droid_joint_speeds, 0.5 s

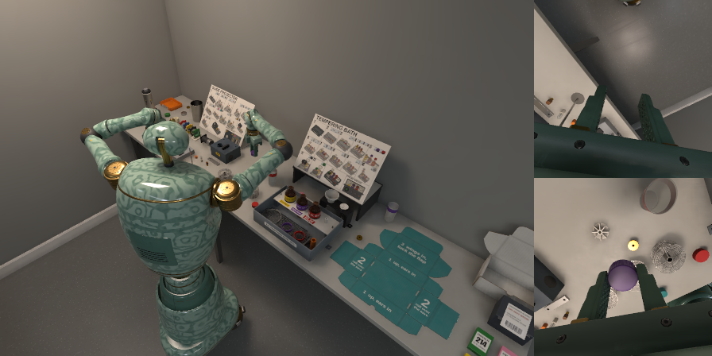R joints 115 35 -98 84 -116 112 -119, 572 -204 996, 0 0 -100, -76 -65 0, 34. L joints 112 60 -80 126 152 -129 130, 399 250 1034, 0 1 -100, -26 97 1, 41. Torso joints 255. Base. Camera -752 -602 2008, 73 18 -65, 24 -97 0

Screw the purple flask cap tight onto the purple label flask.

[0.00, -0.01, 0.00, -0.01, 0.00, 0.00, 0.00, 0.73, 0.00, 0.00, 0.00, -0.01, 0.00, 0.00, -0.01, 0.62, 0.000, -0.087, -0.153, 0.000]
